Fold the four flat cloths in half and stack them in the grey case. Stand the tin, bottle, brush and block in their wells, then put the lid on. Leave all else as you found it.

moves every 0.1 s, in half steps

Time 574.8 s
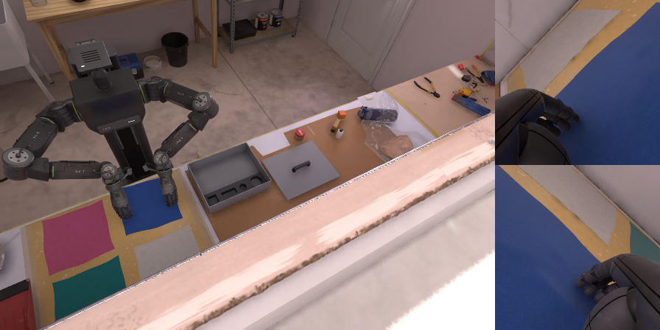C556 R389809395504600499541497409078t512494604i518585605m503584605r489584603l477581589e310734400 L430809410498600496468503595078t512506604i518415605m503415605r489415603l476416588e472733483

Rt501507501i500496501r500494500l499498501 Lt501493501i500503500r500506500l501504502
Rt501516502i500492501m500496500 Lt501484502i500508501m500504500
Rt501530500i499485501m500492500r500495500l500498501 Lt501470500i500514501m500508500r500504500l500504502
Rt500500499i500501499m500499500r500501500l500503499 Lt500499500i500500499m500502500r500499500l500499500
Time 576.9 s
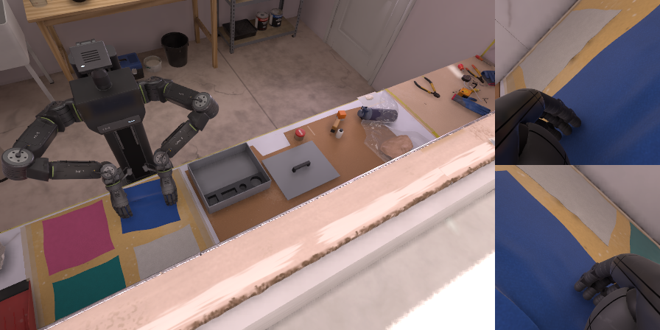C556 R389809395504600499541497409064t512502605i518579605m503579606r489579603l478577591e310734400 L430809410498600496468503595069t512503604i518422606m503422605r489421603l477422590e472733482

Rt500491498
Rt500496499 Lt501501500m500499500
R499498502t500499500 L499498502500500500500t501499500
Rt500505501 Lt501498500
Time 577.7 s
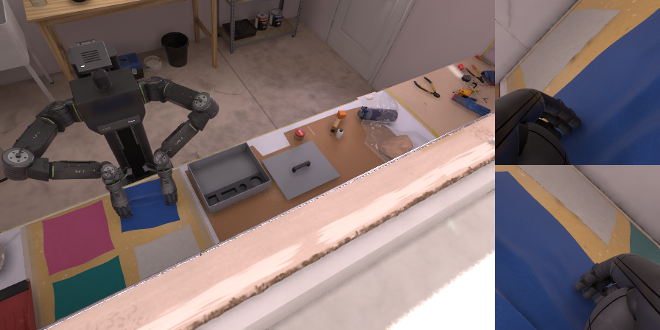C556 R389809395504600498541497409068t512499604i518579605m503579605r489579603l477577591e310734400 L430809410498600496468503595070t513503604i518422606m503421605r489421603l477422590e472733483

Rt500504501
Lt500497500
Ri500499500r500501500l499501500 Li500499500m500501500l500499500
Rt500504500i500498500m500499500r500495500l499498501 Lt500495501i500501500r500504500l500502501
R500502500t501514501i500493501m500496500 L499502502t500486501i500506500m500504500r500506500l500504501
Rt500501500i500499500m500500499r500497499l500499500 Lt500496500i500503500m500503500r500503500l500501501
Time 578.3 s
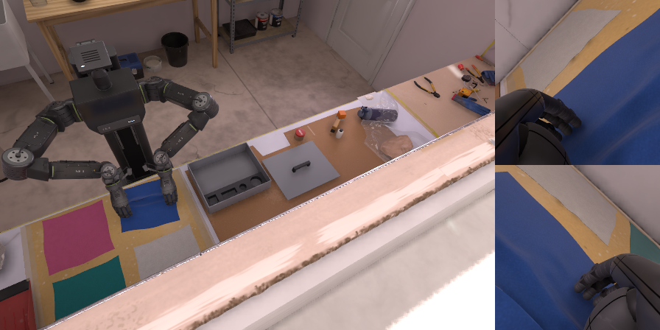C556 R389809395504600498541497409061t513504605i517576606m503578605r489575603l476576591e310734400 L430809410498600496468503595062t513497605i518424606m503423605r489425602l477424591e472732483

Rt501513500i500493500m500496500r500496500l500497500 Lt500491500i500502500r500502500l500502501
Rt500498499i500501499m500498500r500501500l500502499 Lt501477497i500510500m500507499r500503500l500503500
Rt500510499i500495500m500495500r500497500l500499500 Lt500502500i500500499m500501500r500499500l500499500
Rt500495499i500503500m500501500r500502500l500505499 Lt500509499m500498500
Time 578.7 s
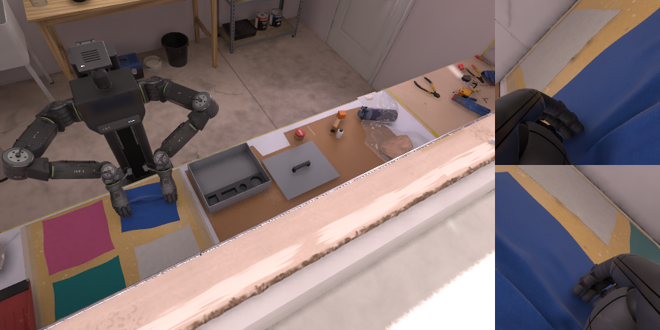C556 R389809395504600499542497409054t513507605i517573605m503575605r489574602l477573592e310734400 L430809410498600496468503595042t513484604i518431606m503428605r489427603l477427592e472732483

Rt500496500i500501500m500499500r500500499l500503499 Lt499513500i500499500m500500501r500501500l500498500
Rt500495500r500501500 Lt500510499i500499500m500501500r500501500l500502501
Rt500498500m500499500r500499500 Lt500504500i500501500m500501500r500500499l500501500
Rt500502500i500499500r500496500l499498500 Lt500498500i500501500r500504500l500505500
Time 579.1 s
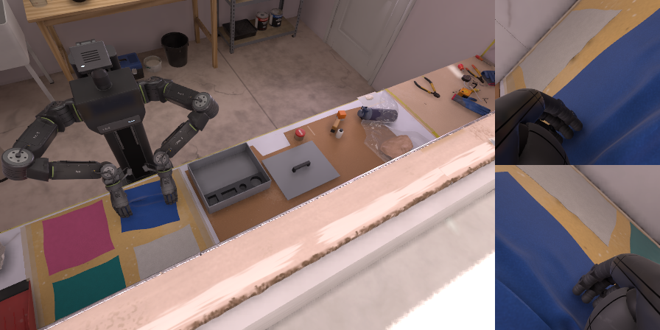C556 R389809395504600499542497409055t513506604i517573605m503573605r489574602l478573592e310734400 L430809410498600496468503595057t512496604i518427605m503427605r489427602l477425592e472732482

Rt500511500i500495500m500498500r500495500l499497500 Lt501486500i500507500m500503500r500506500l500506500
Rt500501500i500498500r500499500l499501499 Lt500495500i500503500m500501500r500503500l500502499
Rt500510500i500495500m500497500r500496500l499499499 Lt501485499i500508499m500505499r500505500l500503499
Rt500499500i500499500r500499500l499504498 Lt500501500i500499500m500502500r500499500l500498499
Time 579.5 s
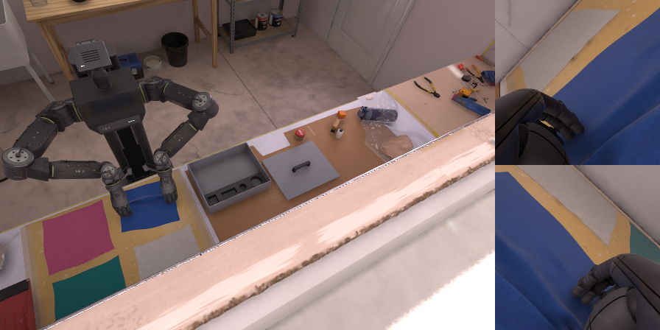C556 R389809395504600499542497409048t513510605i517570605m503571605r489570602l477568593e310734400 L430809410498600496468503595045t513488604i518433605m503430605r489432602l477431592e472732483

Rt500506500i500497500r500496500l500499498 Lt500500501i500500501m500501500r500501500l500499500
Rt501515497i500492499m500496499r500496500l500498498 Lt500500501i500501500r500502500l500502500
Rt500502500i500498500m500499500r500498500l500502498 Lt499501500i500501500r500501500l500501500
Rt501511498i500493499m500495499r500495500l499498499 Lt499500500r500503500l500503500
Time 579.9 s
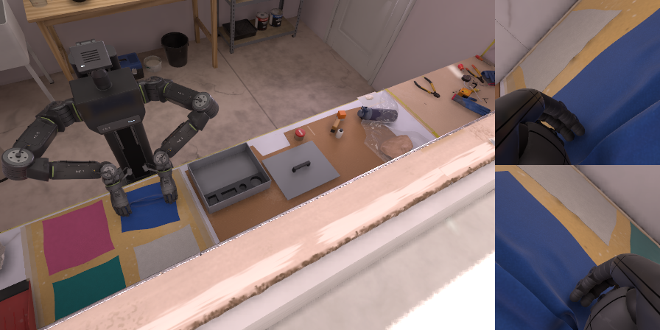C556 R389809395504600499541497409034t513519603i517564605m503568605r489565602l477567592e310734400 L430809410498600496468503595041t513486605i518434605m503431605r489433602l477432592e472732483

Rt500495501i500500501m500500501r500499500l499500500 Lt500493499i500503500m500502500r500505500l500504500
Rt500496501m500496500r500499500l500498500 Lt500498500i500503500r500503500l500502500
Rt499494501i500501500 Lm500505500l500501500
Rt499495501 Lt500499500i500501500m500501500r500501500l500501500
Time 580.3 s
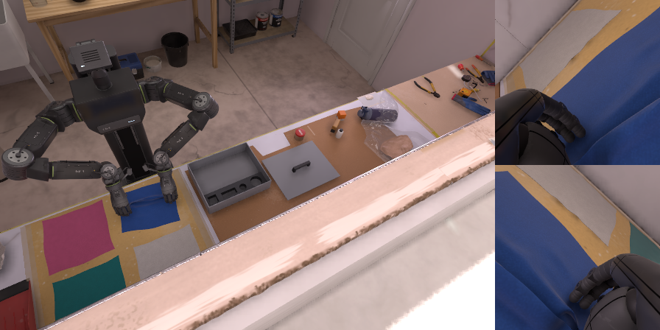C556 R389809395505600498541497409033t513518604i517563606m503565605r489564602l477566592e310734400 L430809410498600496468503595037t513484604i517437605m503433605r490437602l477435592e472732483

Rt499495501 Lt501486498i500507499m500503500r500503500l500504500
Lt500501500i501500500r500499500l500499500
Rt500495500 Li500498500l500498500
Lt499509501m500501500l500498500
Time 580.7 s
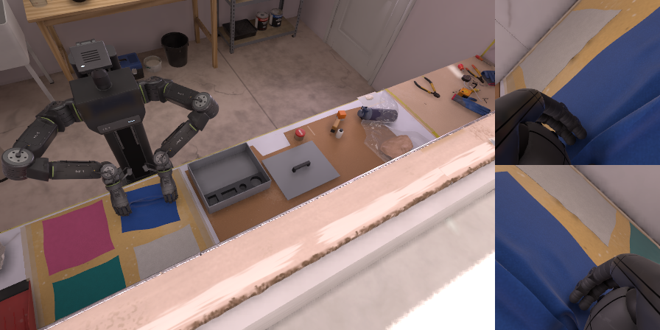C556 R389809395505600498541497409035t512516604i517563605m503564605r489564602l477566592e310734400 L430809410498600496468503595030t513480604i518438605m503436605r489437602l477435592e472733483

Rt500496500 Lt499507501
Lt499507501
hold
L499502502
Rt500498501
Rt500495501i500503501m500502501r500503500l500502500 Lt500507500i500497500m500498500r500498500l500497500
R498504504498502499500i500503500m500502500
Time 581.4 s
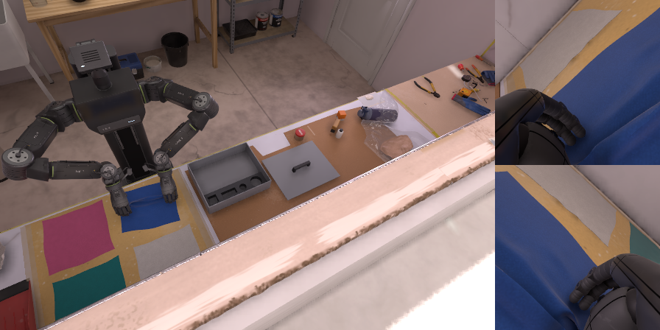C556 R389809395505600498541497409037t513514605i517563605m503564605r489564602l477566592e310734400 L430809410498600496468503595038t512486604i518436605m503436605r489436602l477434592e472732482

Rt500493500i500504500m500503500r500504500l500503500 L499504502499502502500t500508500i500497500m500497500r500496500l500497500
Rt500493500 Lt501507500i500498500m500497500l500498500
Rt500492500l500502500
Rm500501500 L499504502498500499500i500499500m500499500
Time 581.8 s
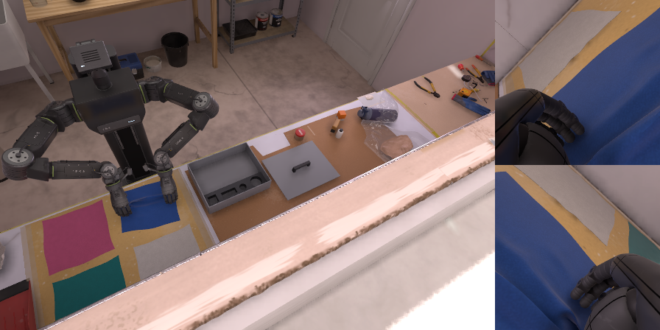C556 R389809395505600498541496409044t512511605i517567605m503567605r489568602l477569592e310734400 L430809410497600496469503595047t513492604i518433605m503432605r489432602l477431592e472733483

Rt500492500i500502500m500503500r500502500l500503500 Lt500505500i500497500m500498500r500498500l500498500
Rl500502500
Rt500492499i500504500m500503500r500504500l500503500 Lt500505500i500496500m500496500r500496500l501497500
Rm500502500 Lm500497500l500497500
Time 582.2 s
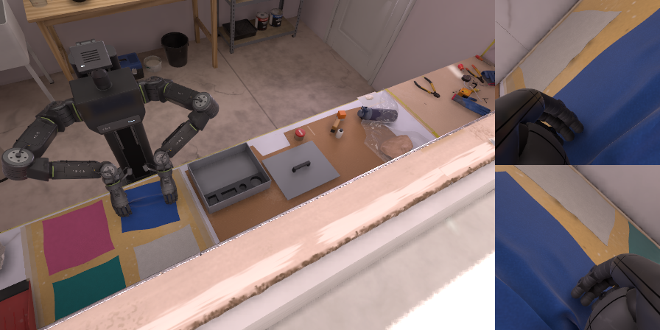C556 R389809395505600498541496409051t512506604i518570605m503570605r489570602l477572592e310734400 L430809410498600496469503595052t512494604i518430605m503430605r489430602l477428592e472733483

Rt500492499i500504500m500504500r500504500l501501500 Lt501506500i500497500m500496500r500496500l500496500
Rt500494500
Rm500502500 Li500498500
Rt500498500
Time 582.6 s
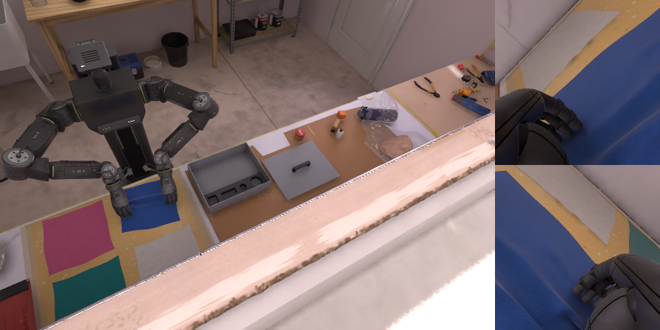C556 R389809395505600498541496409061t512500604i518573605m503574605r489574602l478573592e310734400 L430809410498600496469503595059t513498604i518426605m503426605r489426602l477426592e472733483

Rt500498500i500502500m500502500r500502500l500502500 Lt500504500i500497500m500498500r500498500l500497499
Li500498500
Rt500497500i500504500m500504500r500504500l500504499 Lt500505500i500497500m500497500r500497500l500496499
Rl499504499 Lt500504500
Rt500496500i500504500m500504500r500504500l499504498 Lt500505500i500496500m500496500r500496500l500497499
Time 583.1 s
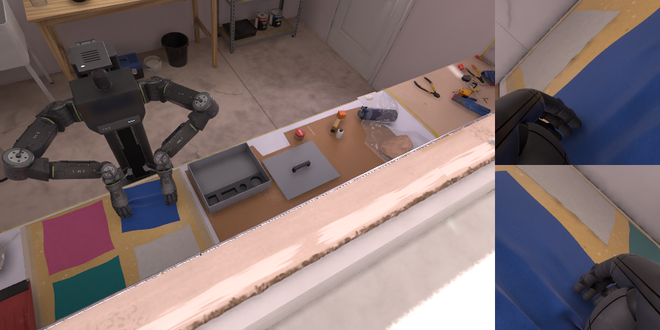C556 R389809395505600498541496409066t512498604i518577605m503577605r489578602l477578591e310734400 L430809410498600496469503595066t513502604i518423605m503423605r489423602l477422591e472733483

Ll500497499
Rt501496500i500503500m500503500r500503500l500504498 Lt500504499i500496500m500496500r500496500l500496498
hold
Rt501496500i500504500m500504500r500504500l500506497 Lt500504499i500497500m500496500r500496500l500496498
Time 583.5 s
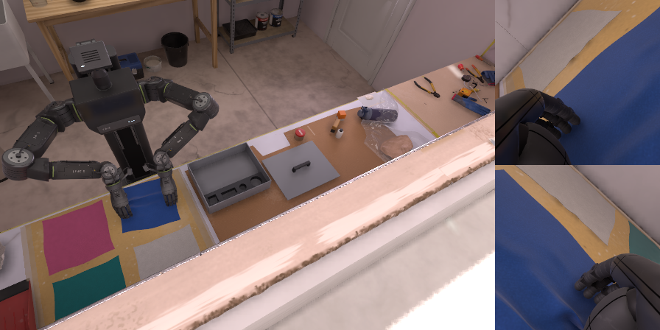C556 R389809395505600498541496409073t512495604i518580605m503580605r489581602l477578590e310734400 L430809410498600496469503595074t513505604i518419605m503419605r489419602l477420590e472733483

Rl499505498 Li500498500l499496498
hold
Lt500501500
Rt500499500i500502500m500502500r500502500l500503499 Lt500502500i500498500m500498500r500498500l499496498
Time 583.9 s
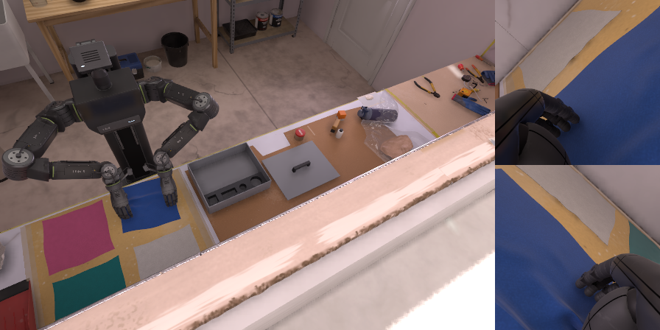C556 R389810395505600498541496409079t513492604i518584605m503584605r489584602l476583588e310734400 L430810410498600496469503595079t513508603i518417605m503416605r489416603l477419589e472733483

hold
Lt500501499
Lt500500499
Rt500498499i500501499m500502500r500502500l500503498 Lt500501499i500498500m500498500r500498500l500496498
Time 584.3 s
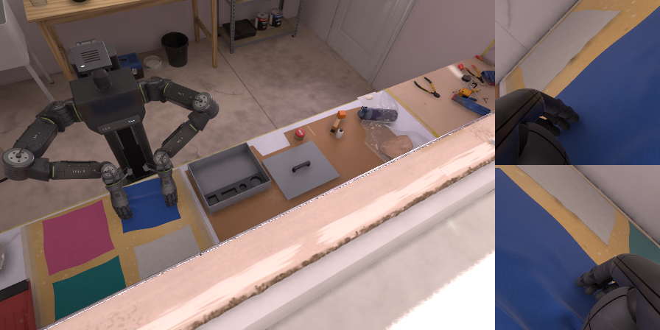C556 R389810395505600498541496409081t513491604i518586605m503585605r489586602l477584588e310734400 L430810410498600496469503595081t513509603i518414605m503415605r489414603l477417588e472733483

Lt501499500
Lt501497501m500497500
Lt501496501
Lt501495501
Rt500501500 Lt501496501
Lm500501500
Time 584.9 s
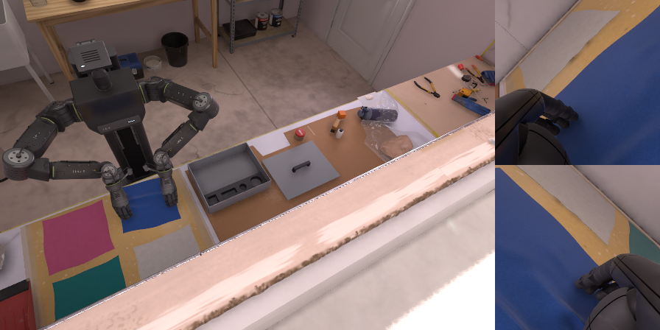C556 R389810395505600498541496409081t513490603i518584606m503587605r489588602l477584588e310735400 L430810410498600496469503595081t513507603i518413605m503412605r489412603l477413586e472733483

hold
Rt500502500
Rt500503500
Rt500504501
Rt500504501l499502499
hold
hold
Lt500497500
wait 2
Lt500498501
Lt500498501
Rt501502500
hold
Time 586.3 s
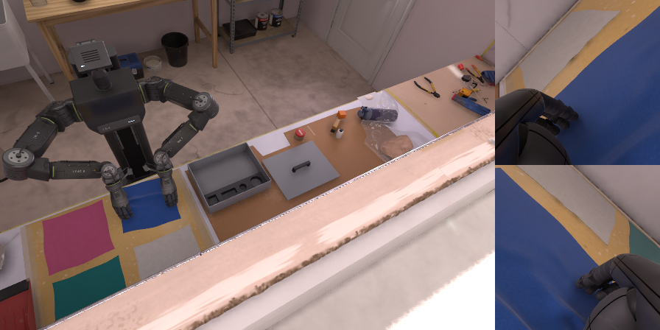C556 R389810395505600498541496409079t513494603i518584606m503587605r489588602l477585587e310735400 L430810410498600496469503595081t513506604i518413605m503412605r489412603l477413586e472733483

hold
Lt500499500
hold
hold
hold
Rt500502501
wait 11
Lt499498500
hold
hold
Lt500498501
hold
hold
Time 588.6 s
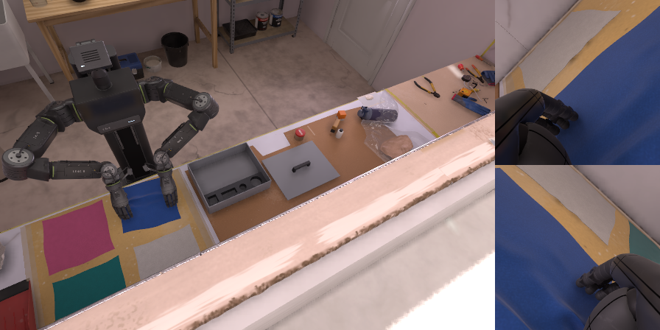C556 R389810395505600498541496409080t513494604i518586605m503587605r489588602l477585587e310734400 L430810410498600496469503595081t513506604i518413605m503412605r489412603l477413586e472733483

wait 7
R499498502 L499498502
R499496502 L499494502
R499492502 L499492502
R499490502 L499488502
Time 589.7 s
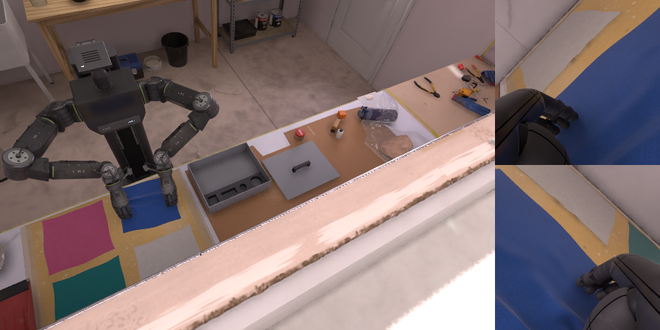C556 R389809395505600498541496409079t513495604i518586605m503587605r489588602l477585587e310734400 L430809410498600496469503595080t513505604i518413605m503412605r489412603l477413586e472733483

R499490502t500498500 Lt500503500
Rt500497500 Lt500504500
Rt500497500
Rt500498500
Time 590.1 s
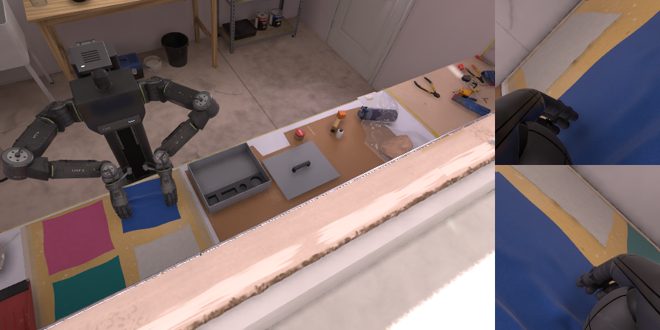C556 R389808395505600498541496409081t513492604i518586605m503587605r489588602l477585587e310734400 L430808410498600495469504595081t513509604i518413605m503412605r489412603l477413586e472732483

hold
Rt500502501m500499500l500499500 Lt500499500i500501500m500501500
R498498504t500501500i500501500r500497500 L499498502502500501500t500496501i500503501r500503500l500502501
R499498506502502501500t500513503i500494502m500495501r500495500l500498501 Lt500483503i499510502m500506500r500505500l500504502
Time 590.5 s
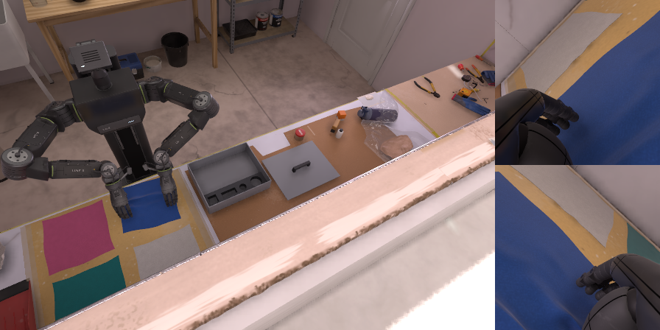C556 R389808395505600498541496409080t513493604i518586605m503586605r489586602l477582589e310734400 L430808410498600496469503595079t513506605i518415605m503413605r489414603l477415587e472732483

R498496508t500503500i500499500m500497500r500498500 L499496502t500497500i500504500m500505500l500503501
Rt500501500i500498500m500497500r500498500 L499496502502500501500t500488501i500506501l500502501
R498496504t500509501i500497501m500498500 Lt499505498i500497499l500498499
Rt501528500i499487502m500493500 Li500498499l500502501
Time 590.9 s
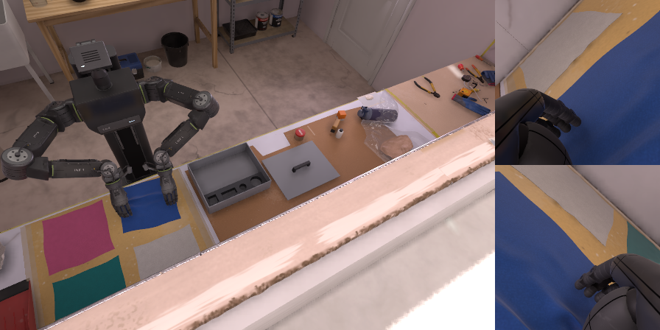C556 R389808396504600499540497408066t513503606i518581607m503582606r489583602l477581589e310733400 L430808410497600497469502595068t513498605i518420606m503418605r489417603l477416588e472732483

Rt500502500i500499500m500499500 L499498502t500507499l500501501
Rt500508499i500495500m500496500r500495500l500497501 Lt500501500m500501500r500499500l500499500
Rt499485498i500507498m500501500r500498500l500499500 Lt500498500i500501500r500503500l500499500
Rt500492499i500505499m500499500r500496500l500499501 Lt500489501i500505501m500503500r500506500l500504502
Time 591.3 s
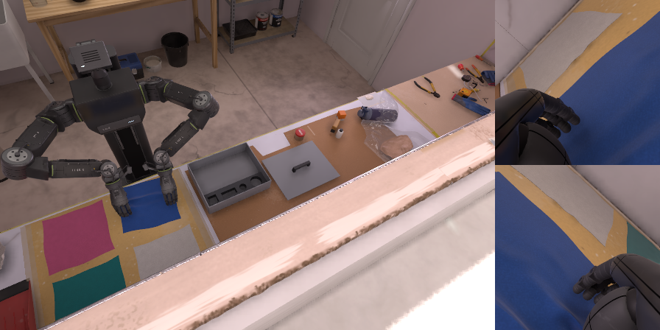C556 R389807396504600499540497408059t513507606i517579606m503579606r489580602l478577591e310733400 L430808410497600497469502595070t513501605i518419605m503419605r489419603l476417588e472731483

Rt500506499i500498500m500495500r500495500l499499501 Lt500499500i500503500r500501500l500502501
Rt500497499i500500499m500498500r500498500l499501500 Lt500493500i500505500m500503500r500502500l500504502
Ri500499499 Lt501478498i500512500m500507500
Rt500497499m500500499r500501500 Lt500497500i500502500m500502500r500504500l500503501
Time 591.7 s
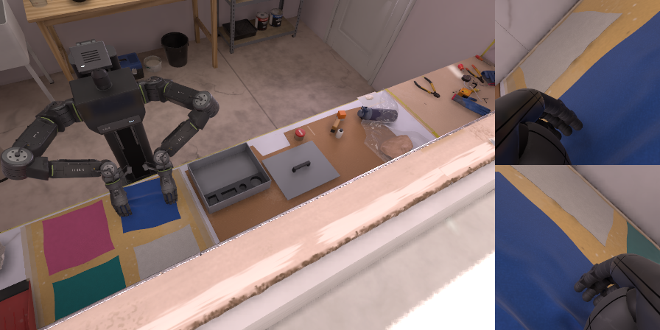C556 R389807396504600499540497408061t513504605i517579605m503576606r489577602l477578591e310733400 L430808410497600497469502595046t513485605i518429606m503425605r489422603l476421590e472731483

Rt500507500i500500501m500497500r500496500l500497501 Lt501491499i500506500m500506500
R499500502t500501500i500498500m500498500r500498500l500498501 L499500502t500509500i500500499m500503500r500506500l500502501
R499502502t500499500i500496500r500498500l500498501 Lt500508499i500498499m500501500r500502500
Ri500498499r500499500 L499502502i500496500
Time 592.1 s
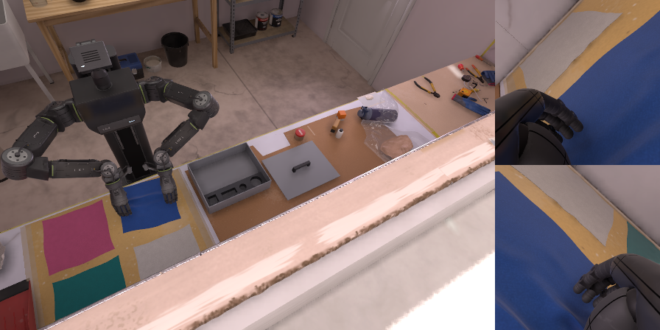C556 R389808396504600499540497408056t513506605i517576606m503574605r489575602l476576591e310733400 L430808410497600497469502595052t513492604i518428605m503427605r489426603l476424591e472732483

R499502502t500501500 L499502502
R499504502t500499500i500498500 L499504502t500502500
R499506502 L499506502
R499506502 L499506502
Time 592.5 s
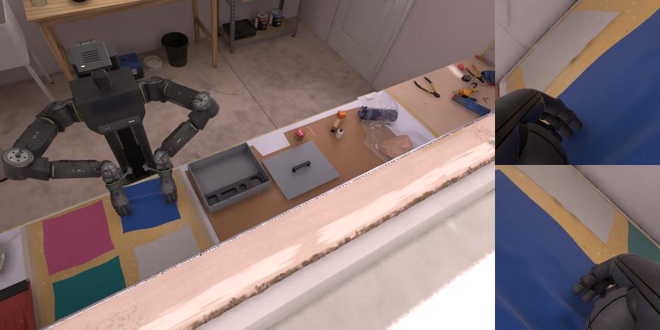C556 R389808396504600499540497408056t513505605i517574605m503574605r489574602l476575592e310734400 L430808410497600497469502595056t513495604i518426605m503426605r489426603l476424591e472732483

R499506502 L499506502
R499506502 L499506502
hold
Rm500499500 Lt500498500m500501500
Rt500504500i500499500r500495500l500496500 Lt500494500i500502500r500505500l500505500
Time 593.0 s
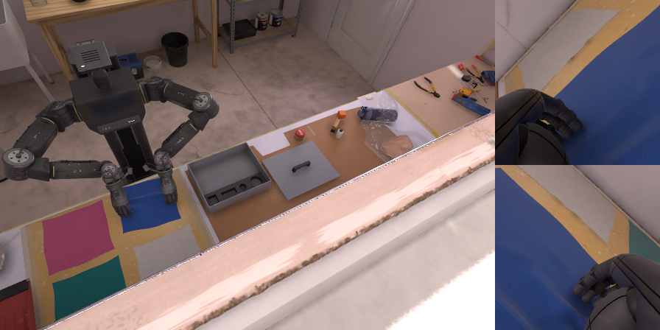C556 R389809396504600499540497408056t513505604i517574605m503574605r489574602l476575592e310735400 L430809410497600497469502595056t513495604i518426605m503426605r489426603l476424591e472733483

R500502500t501514499i500493500m500496500r500494500l500495500 L500500500t501486500i500506500m500504500r500506500l500506500
R501502498t500501500i501500500m500499500r500497500l500498500 L501500498t502473496i500513499m500507499r500506500l500505500
R502502496t501514499i500493500m500495500r500496500l500497500 L502502496t503465490i500519497m500511498r500505500l500503500
R501502494t500499500i500498500m500497500r500499500l500499500 L503502495t502475492i500516497m500511498r500508500l500507500
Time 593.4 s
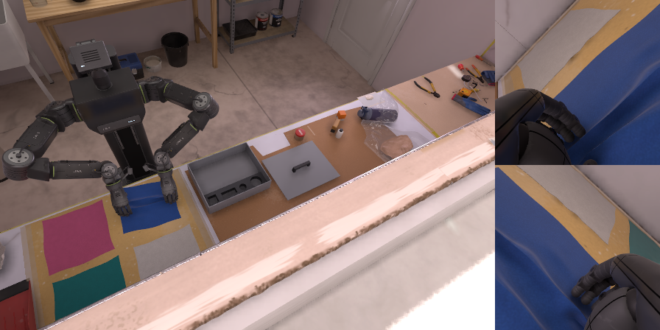C556 R389809395504600499540497408047t513511604i518570606m503571605r489569602l477571592e310735400 L430810410497600497469502595020t514469601i518440604m503434604r489433603l477431592e472733483

Rt500507500i500496500r500496500l500496500 Lt500493499i500508499m500509500r500509500l500508500
R500502496t501520496i500490498m500494499r500495500l500495500 L500498496t499505503i500500501m500504500r500506500
R500502496t502527493i500486497m500492498 L500498496t498512505i500497501m500500501l500503500
R501502494t502527491i500485497m500490498r500495500l500495500 L500498496t498522505i500490501m500494501r500495500l500496500
